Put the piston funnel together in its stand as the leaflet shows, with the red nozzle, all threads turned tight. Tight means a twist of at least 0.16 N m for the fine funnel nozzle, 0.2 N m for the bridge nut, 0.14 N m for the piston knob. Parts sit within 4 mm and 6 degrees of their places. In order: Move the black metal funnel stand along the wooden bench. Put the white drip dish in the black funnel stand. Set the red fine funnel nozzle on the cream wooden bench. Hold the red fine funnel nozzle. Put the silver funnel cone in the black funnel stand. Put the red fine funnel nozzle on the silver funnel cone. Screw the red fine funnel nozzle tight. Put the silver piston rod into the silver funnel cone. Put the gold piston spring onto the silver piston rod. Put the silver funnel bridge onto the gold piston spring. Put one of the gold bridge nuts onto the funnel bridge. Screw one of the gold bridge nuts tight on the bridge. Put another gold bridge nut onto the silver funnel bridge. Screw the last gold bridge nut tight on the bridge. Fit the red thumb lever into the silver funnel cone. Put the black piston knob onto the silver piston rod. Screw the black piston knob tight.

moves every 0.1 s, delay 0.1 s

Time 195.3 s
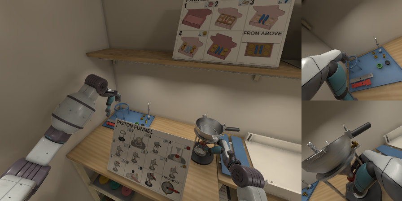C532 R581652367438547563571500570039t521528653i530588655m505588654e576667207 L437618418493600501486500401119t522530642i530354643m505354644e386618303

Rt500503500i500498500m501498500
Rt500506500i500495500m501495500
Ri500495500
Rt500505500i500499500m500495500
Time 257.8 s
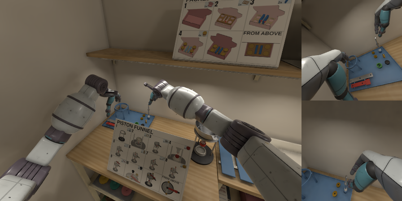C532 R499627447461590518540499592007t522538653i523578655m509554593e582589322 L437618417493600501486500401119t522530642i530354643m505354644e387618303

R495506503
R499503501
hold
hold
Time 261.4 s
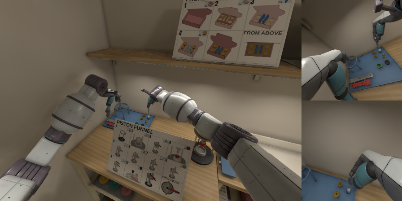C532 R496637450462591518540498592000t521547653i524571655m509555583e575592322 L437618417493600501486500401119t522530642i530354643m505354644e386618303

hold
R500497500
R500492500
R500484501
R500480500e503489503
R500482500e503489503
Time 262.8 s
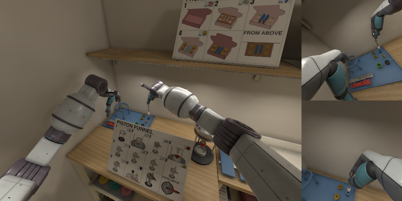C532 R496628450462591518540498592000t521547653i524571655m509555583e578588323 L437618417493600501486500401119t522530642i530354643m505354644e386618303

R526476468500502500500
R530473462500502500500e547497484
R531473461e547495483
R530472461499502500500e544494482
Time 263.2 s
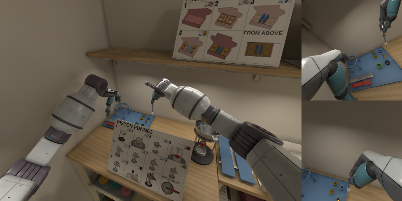C532 R506619438463591521543497590000t521547653i524571655m509555583e593589318 L437618417493600501486500401119t522530642i530354643m505354644e386618303

R530473461e541494482
R529472461498502500500e539492481
R530472461498502500500e537491480
R530471460499502500500e536490479
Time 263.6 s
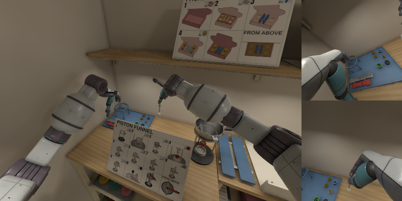C532 R518608422464590522545496589000t521547653i524571655m509555583e611587310 L437618417493600501486500401119t522530642i530354643m505354644e386618303

R531472460499502500500e535489478
R531472461e534488478
R530472462498501500500e533487478
R530472462499502500500e531487477
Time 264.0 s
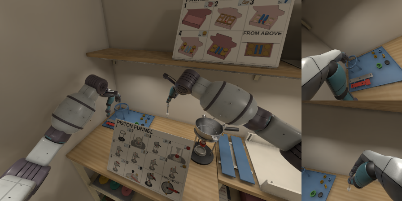C532 R530597406464590524548496588000t521547653i524571655m509555583e625583301 L437618417493600501486500401119t522530642i530354643m505354644e386618303

R530471461499502500500e530486476
R530471460499502500500e530485475
R531472461498502500500e529484473
R534474462499502500500
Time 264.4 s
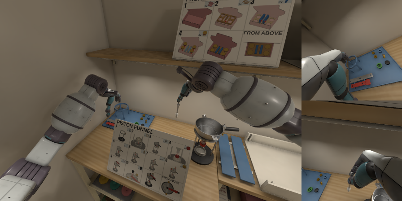C532 R542585390465590525551496586000t521547653i524571655m509555583e638577291 L437618417493600501486500401119t522530642i530354643m505354644e386618303

R537476464499502500500
R543486467499505500500t502504498
R547493472499509500500
R551501477499511500500e527490459
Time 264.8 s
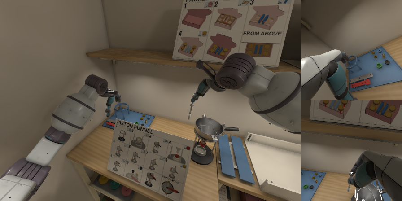C532 R557577376466590526555497584000t522547653i524571655m509555583e650573277 L437619417493600501486500401119t522530642i530354643m505354644e386618303

R550509483499511500500e524492459
R542519488499509500500e519497463
R529526492499507500500
R516533496
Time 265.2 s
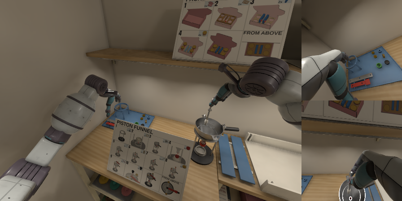C532 R577579368469590531566497575000t522547653i524571655m509555583e659570260 L437618417493600501486500401119t522530642i530354643m505354644e386618303

R505534499
R501532500
R499530500
R500524500
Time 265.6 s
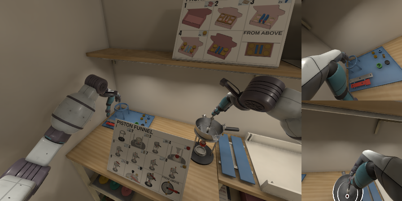C532 R581593367470590531569498573000t522547653i524571655m509555583e661574254 L437618417493600501486500401119t522530642i530354643m505354644e386618303

R500516499
R500507499
R500503500
hold
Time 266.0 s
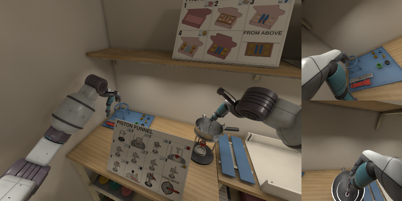C532 R581600367470590531569498573000t522547653i524571655m509555583e661576252 L437618417493600501486500401119t522530642i530354643m505354644e386618303

hold
R499502500501500500500
R499504499501500499500
R498508499502500498500e500500499
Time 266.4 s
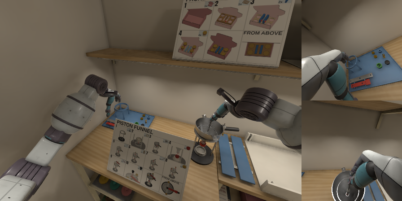C532 R581601367470590531569497573000t522547653i524571655m509555583e661576252 L437618417493600501486500401119t522530642i530354643m505354644e386618303

R497511499503500498500
R497513499504500498500
R498514498503500497500
R498510499
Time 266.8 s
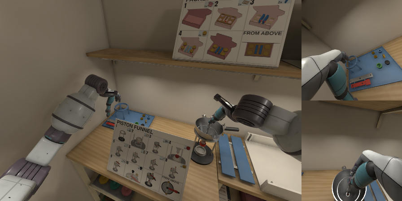C532 R580605367473590534569493572000t522547653i524571655m509555583e661578251 L437618417493600501486500401119t522530642i530354643m505354644e386618303

R498507499502500499500
hold
hold
hold
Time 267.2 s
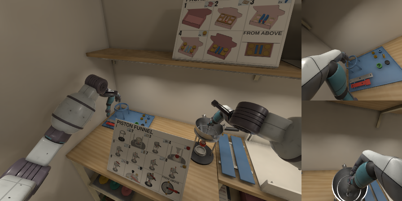C532 R579608366475589537568490572000t523547653i524571655m509555583e661579250 L437618417493600501486500401119t522530642i530354643m505354644e386618303

hold
hold
R501501500
R501502500
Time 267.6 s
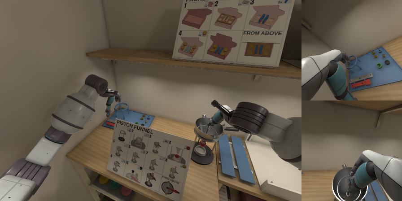C532 R579608366475589537568490572000t522547653i524571655m509555583e661579251 L437618417493600501486500401119t522530642i530354643m505354644e386618303

R501503500
R501504500
R501504500t500504499
R500504499
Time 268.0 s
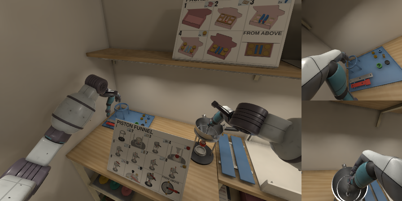C532 R580609367475589537568490572000t523547653i524571655m509555583e661579250 L437618417493600501486500401119t522530642i530354643m505354644e386618303

R500503499
R500502500
hold
hold
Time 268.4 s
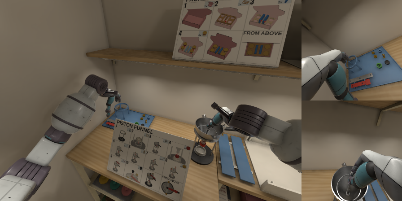C532 R580611366475589537568490572000t522546653i525571655m509555583e661580250 L437618417493600501486500401119t522530642i530354643m505354644e386618303

R500500500
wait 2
R500501500
R500503500
R500506501
R500507501
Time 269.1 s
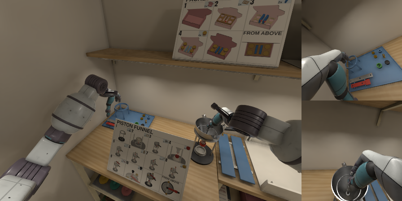C532 R580611366475589537568490572000t522546653i525571655m509555583e661580250 L437618417493600501486500401119t522530642i530354643m505354644e386618303

R499507500
R499507500
R500506500
hold
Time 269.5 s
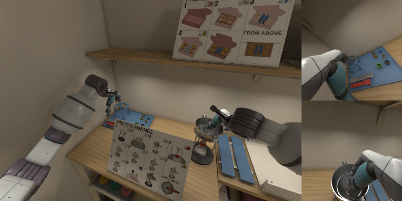C532 R580614367475589537568490572000t522546653i525571655m509555583e661581249 L437618417493600501486500401119t522530642i530354643m505354644e386618303

R501501500
R500501500
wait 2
Rt500502499i500498499
Rt500499500i500499500
R500501500i500501500
Rt500499500i500501500
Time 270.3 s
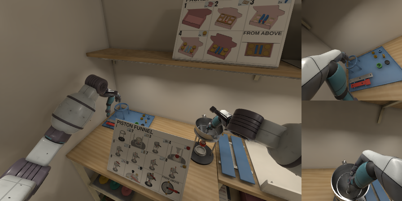C532 R580615367475589537569490572000t522546653i524571655m509555583e661582249 L437618417493600501486500401119t522530642i530354643m505354644e386618303

Rt500499500i500501500
Rt500499500i500502500
Rt500495500i499505500
Rt500495500m500500503
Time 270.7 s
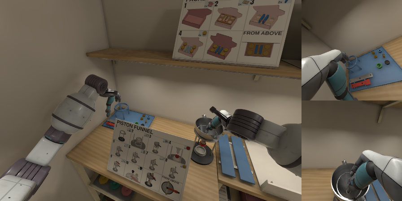C532 R580615367475589537568490572000t522544653i524573655m509555583e661582249 L437618417493600501486500401119t522530642i530354643m505354644e386618303

hold
Rt500498500
Rm500500503
hold
Rm500500503
Rm500500503
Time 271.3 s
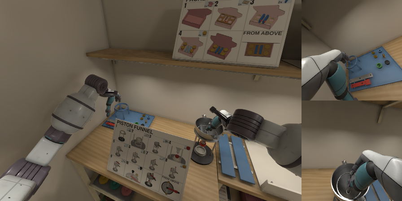C532 R580615367475589537569490572006t522540653i523577655m509555589e661582249 L437618417493600501486500401119t522530642i530354643m505354644e386618303

hold
R500499500t500497501i500503500m500500503
R500497500
R500492500m500500502
R500484500
R494479504e498493511
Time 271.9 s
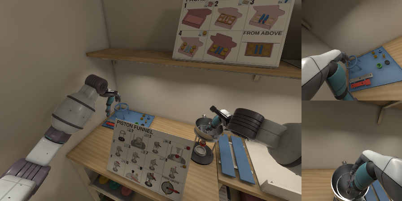C532 R580614367475589537569490572010t522537654i523580655m509555592e661581249 L437618417493600501486500401119t522530642i530354643m505354644e386618303

R484479509499498500500
R473484517499497500500
R465491523499496500500
R465497522499496500500
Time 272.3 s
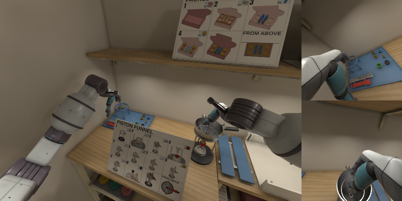C532 R574606370474590536567490574010t522537654i523580655m509555593e658581257 L437618417493600501486500401119t522530642i530354643m505354644e386618304

R473500517499497500500
R484501509500498500500
R494500503
hold
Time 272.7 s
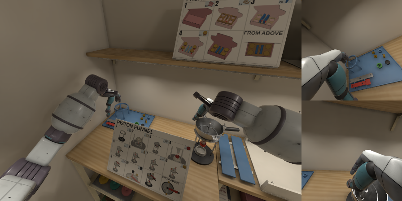C532 R563605377472590533564491577010t522537654i523580655m509555593e651585269 L437618417493600501486500401119t522530642i530354643m505354644e387618303

hold
hold
Re503491500
Re506481501
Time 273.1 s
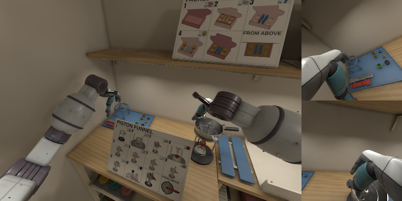C532 R562605377472590534563491577010t522537654i523580655m509555593e651585269 L437618417493600501486500401119t522530642i530354643m505354644e386618303

Re507475501
Re507475501
Re506475502
Re505475501
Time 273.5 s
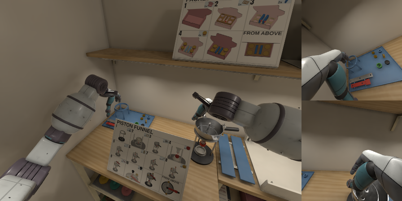C532 R562605377472590534563490577010t522537654i523580655m509555593e653577270 L437618417493600501486500401119t522530642i530354643m505354644e386618303

Re504475501
Re504475501
Re503476502
R500500500e503477502
